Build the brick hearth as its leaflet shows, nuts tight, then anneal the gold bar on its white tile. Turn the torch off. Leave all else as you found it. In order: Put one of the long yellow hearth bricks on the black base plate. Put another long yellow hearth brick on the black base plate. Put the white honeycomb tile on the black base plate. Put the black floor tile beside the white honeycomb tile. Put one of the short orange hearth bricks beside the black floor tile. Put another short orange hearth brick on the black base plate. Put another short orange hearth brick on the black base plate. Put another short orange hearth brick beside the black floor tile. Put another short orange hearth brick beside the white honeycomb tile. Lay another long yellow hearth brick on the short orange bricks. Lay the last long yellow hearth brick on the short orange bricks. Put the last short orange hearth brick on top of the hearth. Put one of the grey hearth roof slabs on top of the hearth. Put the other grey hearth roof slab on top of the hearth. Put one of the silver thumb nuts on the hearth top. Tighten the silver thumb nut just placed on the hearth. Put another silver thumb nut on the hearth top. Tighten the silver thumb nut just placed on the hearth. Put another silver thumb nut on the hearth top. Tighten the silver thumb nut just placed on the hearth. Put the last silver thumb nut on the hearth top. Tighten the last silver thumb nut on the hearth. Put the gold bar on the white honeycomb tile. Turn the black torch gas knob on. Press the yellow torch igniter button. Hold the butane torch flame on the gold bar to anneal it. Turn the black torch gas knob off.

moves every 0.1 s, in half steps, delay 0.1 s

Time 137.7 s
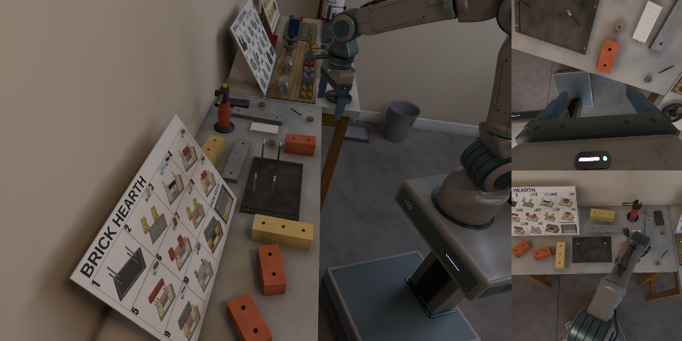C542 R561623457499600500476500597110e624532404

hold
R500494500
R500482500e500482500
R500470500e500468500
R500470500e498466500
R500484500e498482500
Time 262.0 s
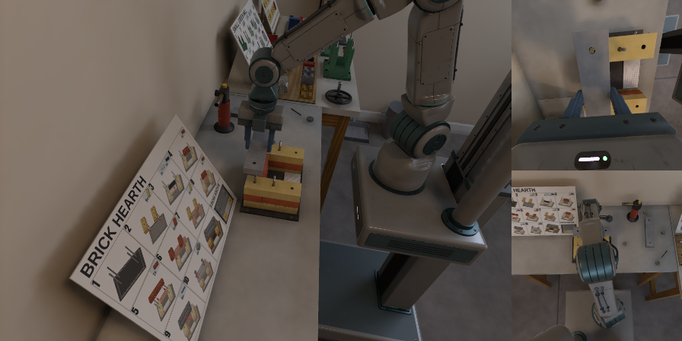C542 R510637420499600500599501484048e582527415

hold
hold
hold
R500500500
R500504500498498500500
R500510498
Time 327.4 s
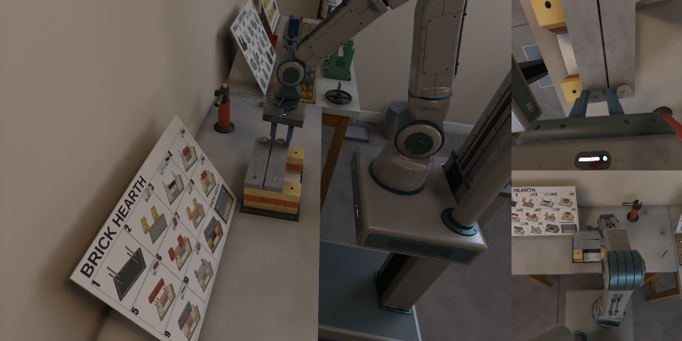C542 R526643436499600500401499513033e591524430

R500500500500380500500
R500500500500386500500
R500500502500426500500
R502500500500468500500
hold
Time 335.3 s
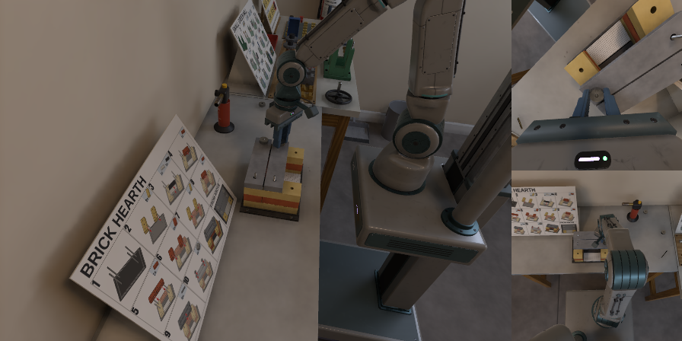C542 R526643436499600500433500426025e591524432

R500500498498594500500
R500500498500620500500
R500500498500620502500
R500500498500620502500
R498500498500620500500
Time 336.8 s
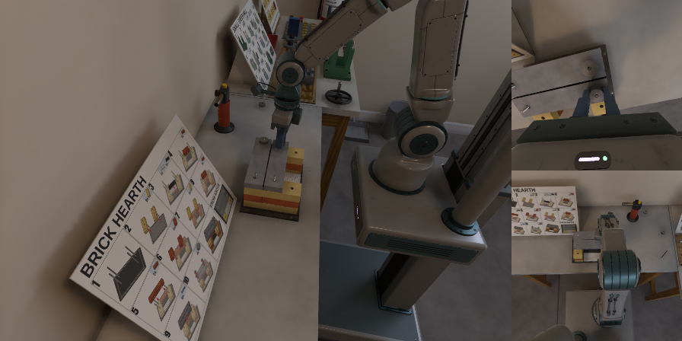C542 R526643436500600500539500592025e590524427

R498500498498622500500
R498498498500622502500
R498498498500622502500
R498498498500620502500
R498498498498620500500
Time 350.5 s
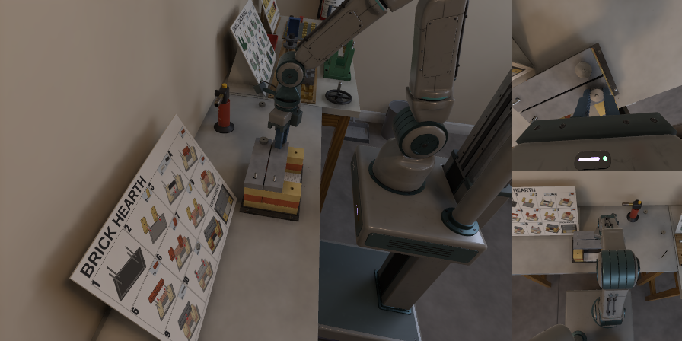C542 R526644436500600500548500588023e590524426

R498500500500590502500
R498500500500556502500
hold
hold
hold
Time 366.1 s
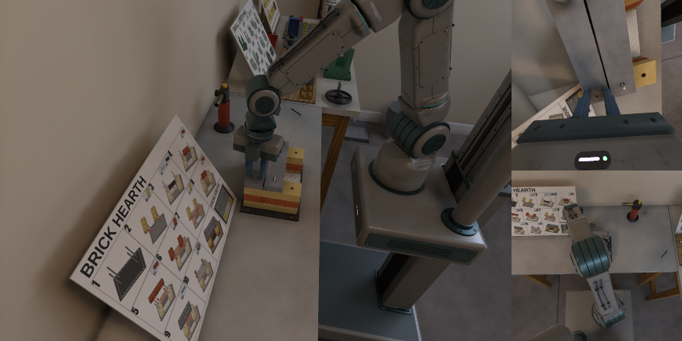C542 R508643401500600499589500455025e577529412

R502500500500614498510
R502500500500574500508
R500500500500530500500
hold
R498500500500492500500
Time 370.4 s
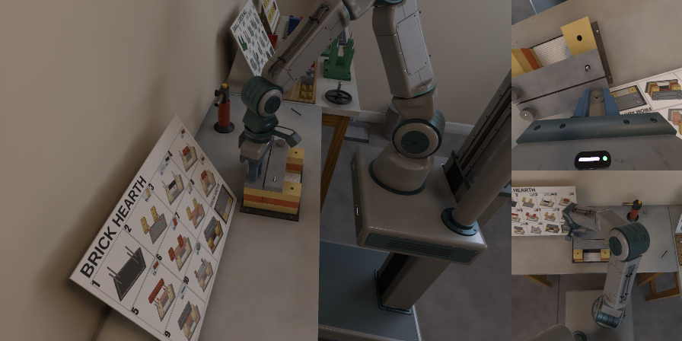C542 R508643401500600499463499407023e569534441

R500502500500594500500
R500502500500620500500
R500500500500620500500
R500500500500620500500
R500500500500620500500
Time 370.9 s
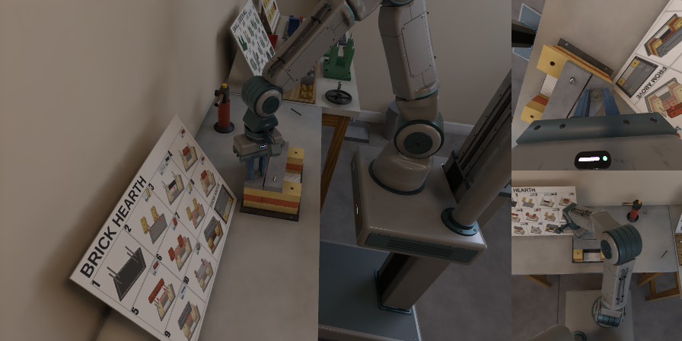C542 R508643401500600499407500464023e571532434

R500500500500622500500
R500500500500622500500
R500500500500620500500
R500500500500620500500
R500500500500620500500
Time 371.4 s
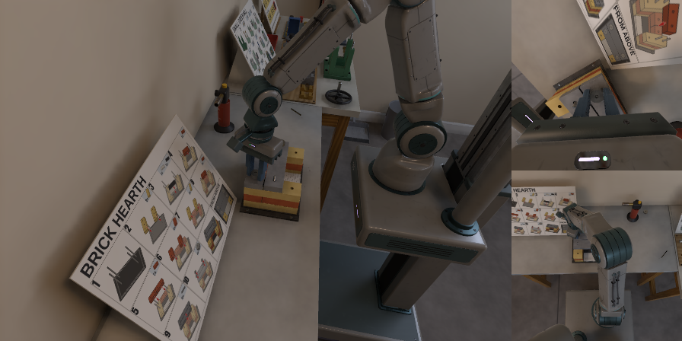C542 R508644401500600499422500563023e573530427

R500500500500622500500
R500498500500620500500
R500498500500620500500
R502498500500620498500
R502498500500622498500
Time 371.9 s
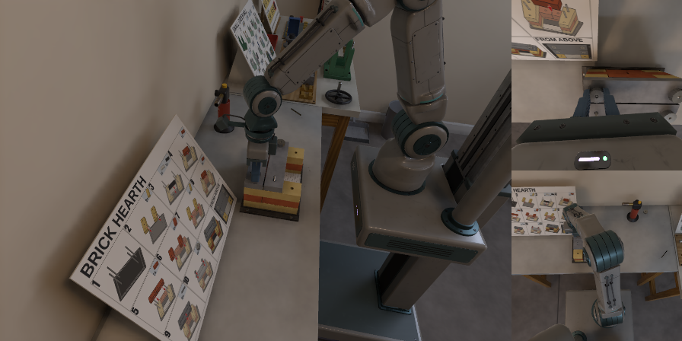C542 R508644401499600499516501599023e575530421

R502498500500622500500
R500498500500620500500
R500498500500620500500
R500498500500620500500
R500498498500622500500
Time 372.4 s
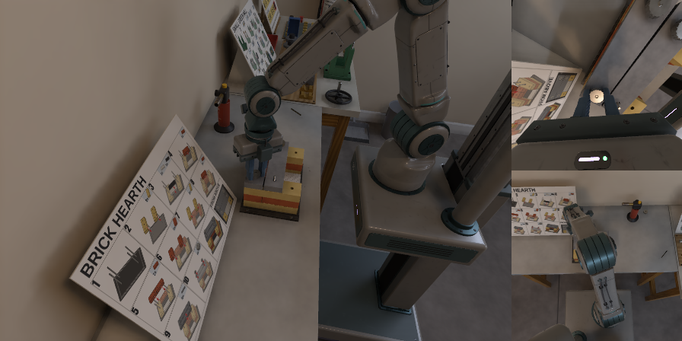C542 R508644401500600499593501536023e576529416

R500498498500620500500
R500498498500620500500
R500498498500620498500
R500498498500622498500
R500496498500614500510
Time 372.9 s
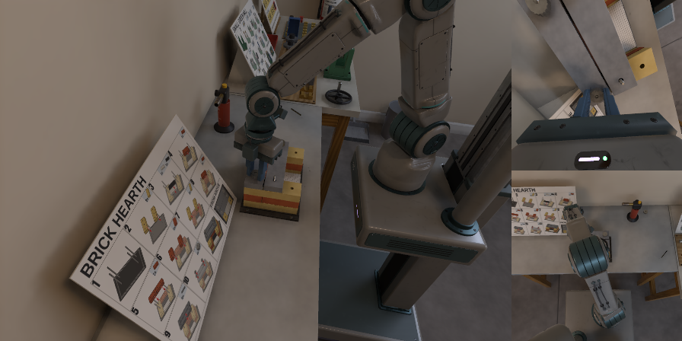C542 R508644401500600499578500437023e577530411

R500496498500574500500
R502498500500530500500
hold
R500502502500492500500
R500500500500454500500
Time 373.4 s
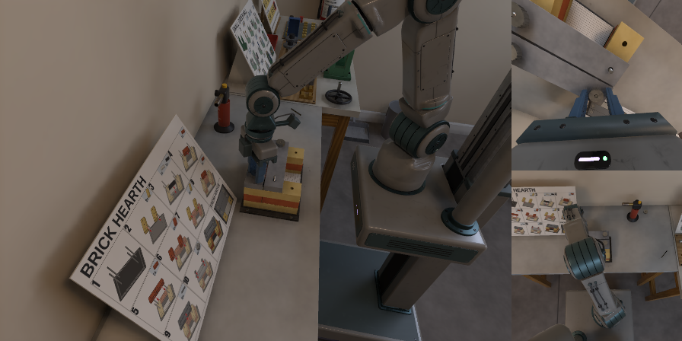C542 R508643401500600499544500410033e577530408

R500500500500410500500
R500500500500384500500
R500500502500380500500
R500500502500380500500
R500500500500380500500
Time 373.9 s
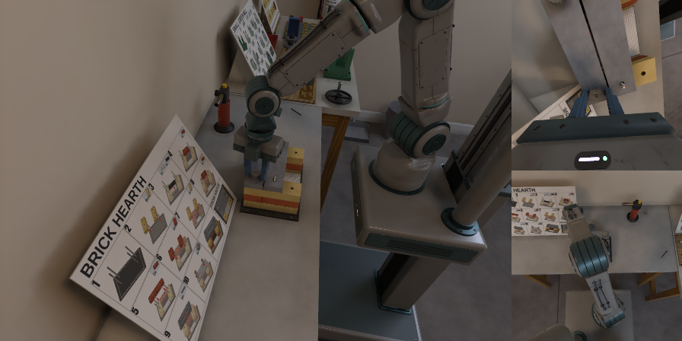C542 R508643401500600499596500471033e577530411

R500500500500380500500
R500500500500378500500
R500500502500378500500
R500500500500380500500
R500500500500380500500e493502528
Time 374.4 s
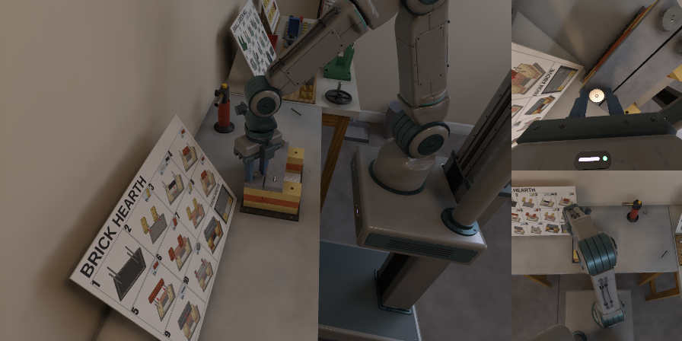C542 R508643401499600499573501568033e576529416

R500500500500380500500
R500500502500380500500
R500500500500380500500
R500500500500378500500
R500500500500380500500
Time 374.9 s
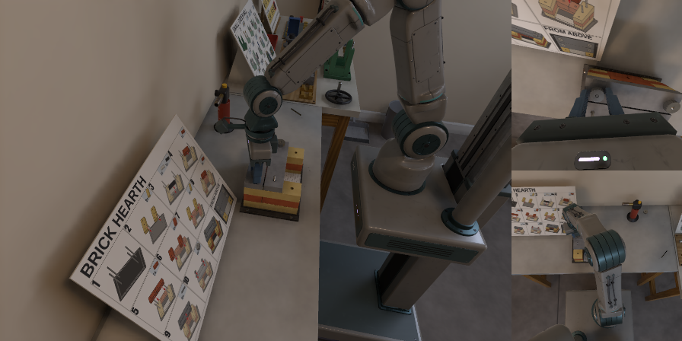C542 R508643401499600499478501598033e574530422

R500500500500380500500
R500500500500380500500
R500500500500380500500
R500502502500380500500
R500502500500378500500
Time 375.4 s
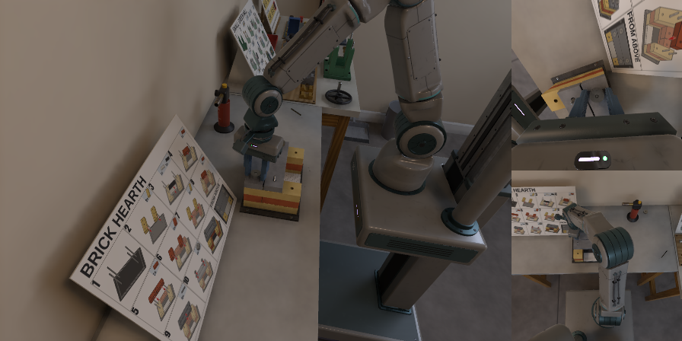C542 R508643401500600499405500530033e573531428

R500500500500378500500
R500500500500380500500
R500500502500380500500
R500500500500380500500e487512541
R500500500500388500500
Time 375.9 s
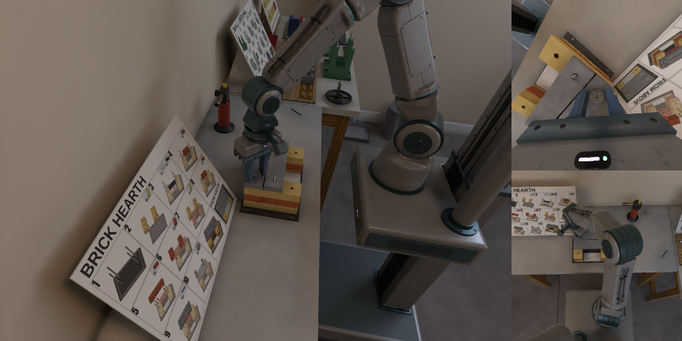C542 R508643401500600499427499432033e571532435

R500500500500426500500
R500500500500468500500
hold
R500500500500502500483
R500502500
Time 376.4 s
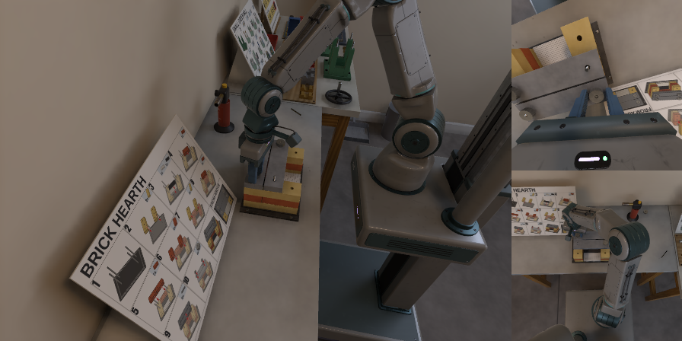C542 R508643401500600499463499407032e569534441

R500502500
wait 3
R500502500500546500500
R500502500500592500500
R500502500500620500500
R500502500500622500500
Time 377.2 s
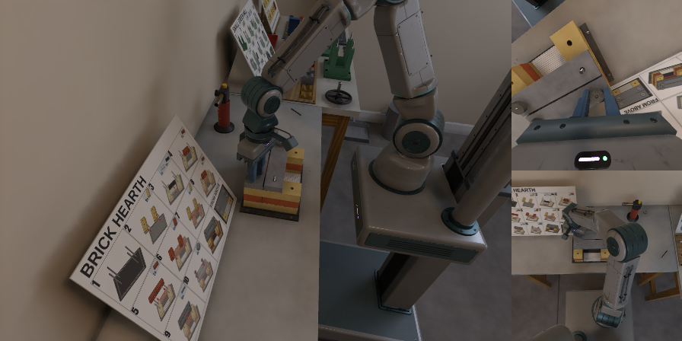C542 R508643401500600499437499422025e570533438

R500502500500622500500
R500502500500620500500
R500500500500620500500
R500500500500620500500
R500500500500620500500
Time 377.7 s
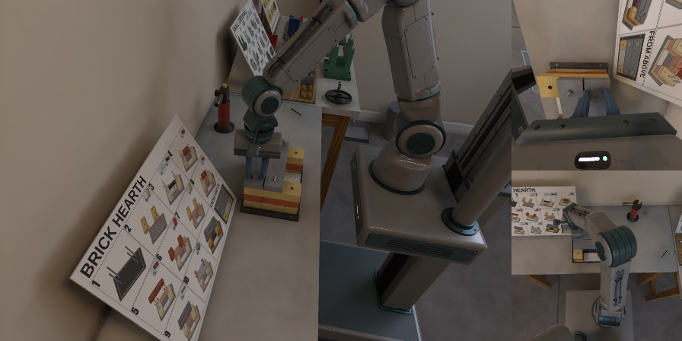C542 R508644401500600499401500516025e572531430

R500500500500620500500
R500500500500620500500
R500500500500622500500
R500500500500622498500
R502500500500620498500
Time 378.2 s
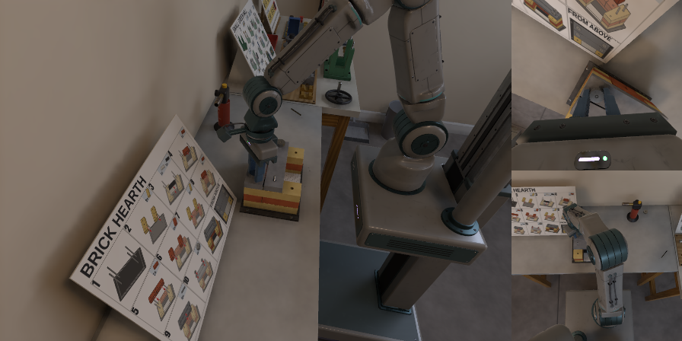C542 R508644401499600499464501593025e574530423

R502500500500620498500
R502500500500620500500
R502498500500620500500
R502498500500622500500
R502498500500622498500
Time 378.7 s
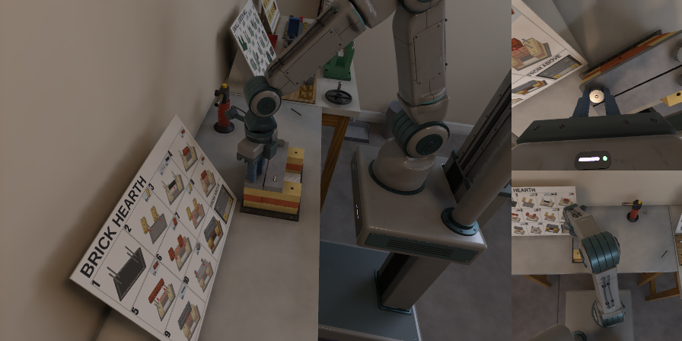C542 R508644401500600499563501578025e575529418

R502498500500620498500
R500498498500620498500
R500498498500620500500
R500498498500620500500
R500498498500620500500
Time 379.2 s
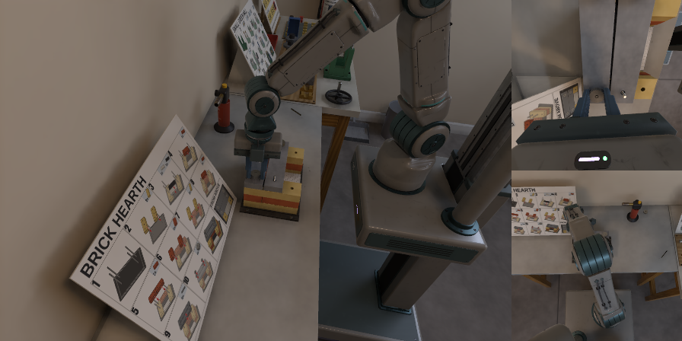C542 R508644401500600499599500484025e576529413

R500498498500622498500
R500498498500614498510
R500498498500574500508
R500498500500530500500
hold
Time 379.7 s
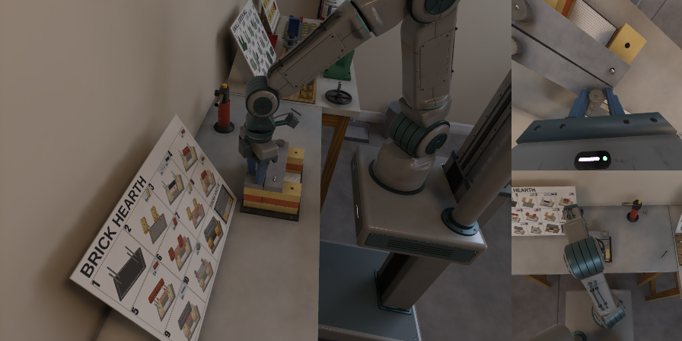C542 R508644401500600499546499411033e577530408

R500500502500492500500
R500500500500454500500
R500500500500410500500
R500500500500384500500
R500500500500380500500
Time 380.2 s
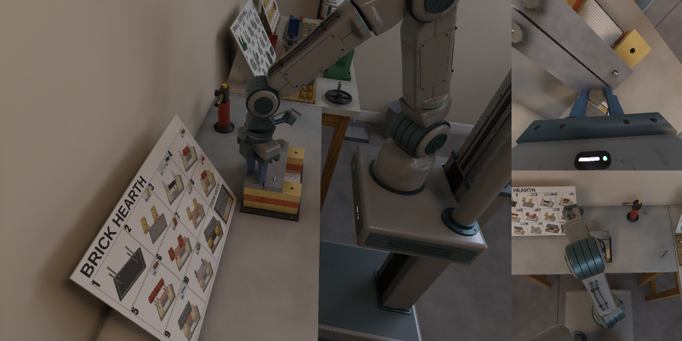C542 R508644401500600499561499420033e577530409

R500500500500380500500
R500500500498380500500
R500500500498378500500
R500500502500378500500
R500500502500380500500
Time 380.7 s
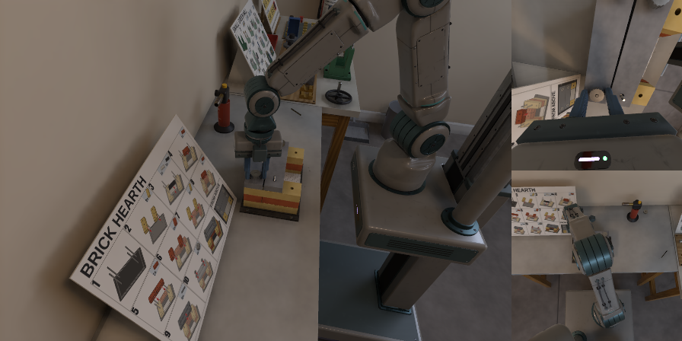C542 R508644401500600499597500522033e576529414

R500500500500380500500
R502500500500380500500
R502500500500380500500
R500502500500380500500e495502529
R498500500500378500500
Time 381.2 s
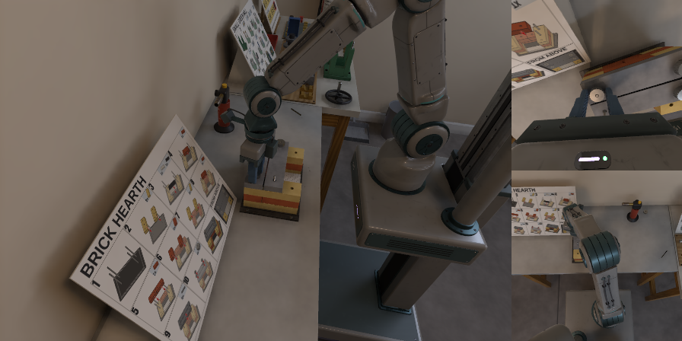C542 R508644401500600499529501596033e575529419

R498500502498378500500
R500500500498380500500
R502500500500380500500
R500500500500380500500
R500500500500380500500
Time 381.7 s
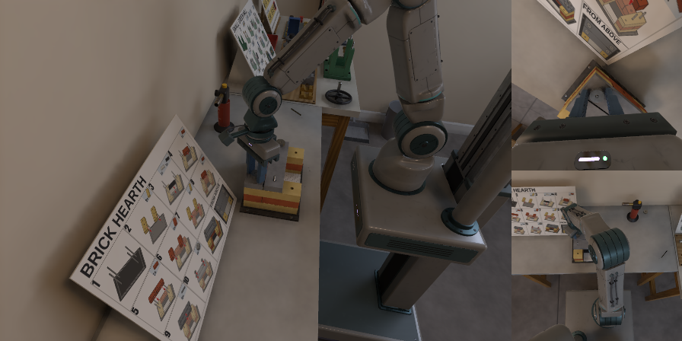C542 R508644401500600499440501580033e573530426

R500502502500380500500
R500500500500380500500
R500500500500380500500
R500500500500380500500
R500502502500378500500
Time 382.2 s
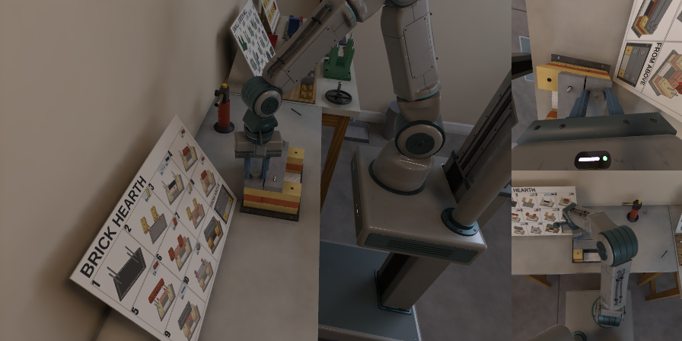C542 R508644401500600499402500478033e571532432

R500500500498378500500
R500500500498388500500
R500500500500426500500
hold
hold
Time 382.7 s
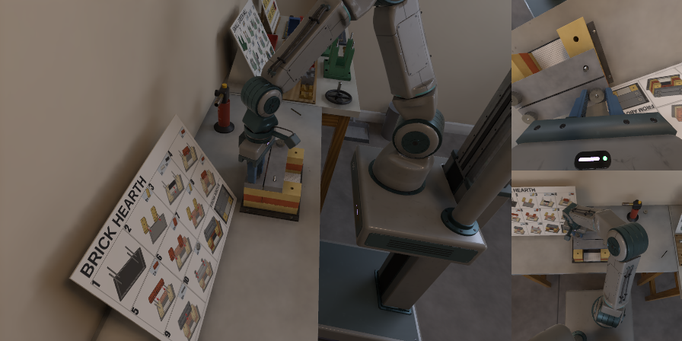C542 R508644401500600499460499408033e569534440

R500500500500500500483
hold
R500502500
hold
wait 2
R500502500500548500500
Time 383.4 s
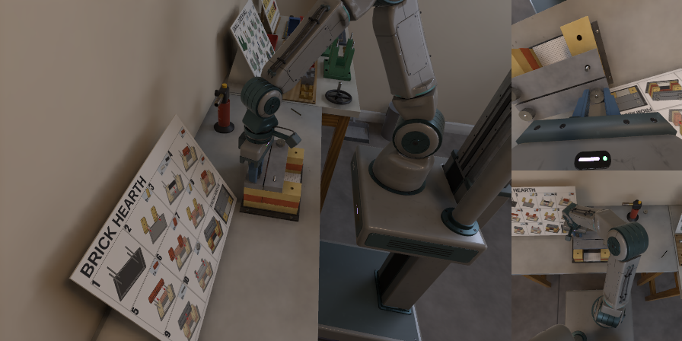C542 R508644401500600499463499407025e569534440

R500502500500594500500
R500500500500620500500
R500500500500620500500
R500500500500620500500
R500500500500620500500
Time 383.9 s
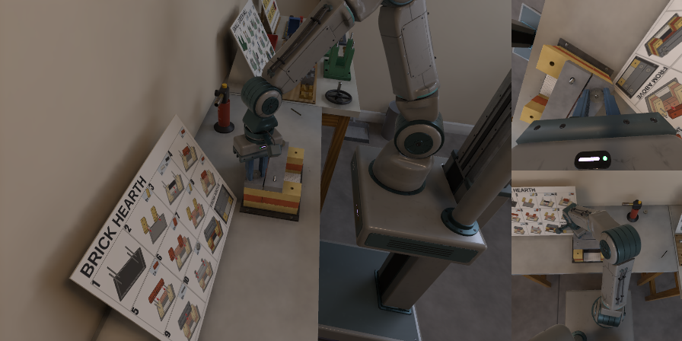C542 R508644401500600499407500464025e571532434

R500500500500622500500
R500500500500622500500
R500500500502620500500
R500500500502620500500
R500500500500620500500
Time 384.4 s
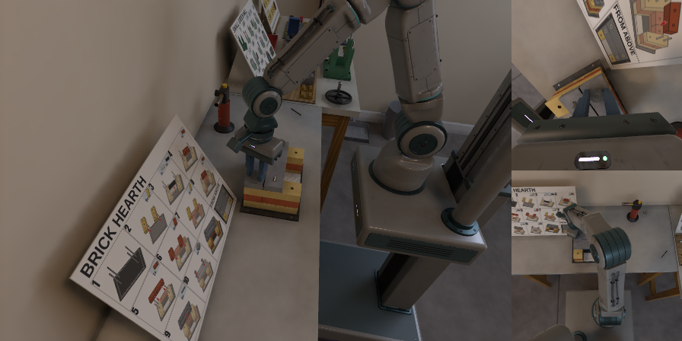C542 R508644401500600499416500555025e573530426

R500498500500622500500
R500498500500620500500
R500498500500620500500
R500498500500620500500
R500498500500622500500
